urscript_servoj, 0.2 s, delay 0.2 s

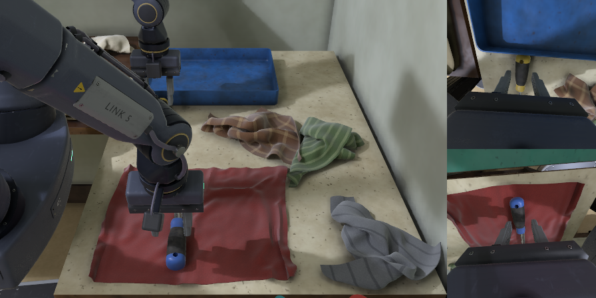R joints 20 31 23 123 -40 34 -50, 374 -169 60, 2 19 -98, -100 9 0, 42. L joints 10 25 -5 124 -31 30 -85, 353 279 48, -1 -4 -100, 99 -12 0, 44. Torso joints 490. Base. Camera 398 -712 611, 9 80 -59, 99 -11 0
servoj([0.3493, 0.5340, 0.4062, 2.1532, -0.6935, 0.5873, -0.8775]) # right
rq_move(158) # right
servoj([0.1749, 0.4361, -0.0926, 2.1660, -0.5468, 0.5314, -1.4777]) # left
rq_move(152) # left
set_torso([0.490])
set_base([0.000, 0.000, 0.0000])

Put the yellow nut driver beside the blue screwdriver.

servoj([0.3801, 0.4118, 0.4419, 2.1937, -0.6349, 0.6635, -0.9166]) # right
servoj([0.1808, 0.4811, -0.1147, 2.1629, -0.5746, 0.4842, -1.4641]) # left
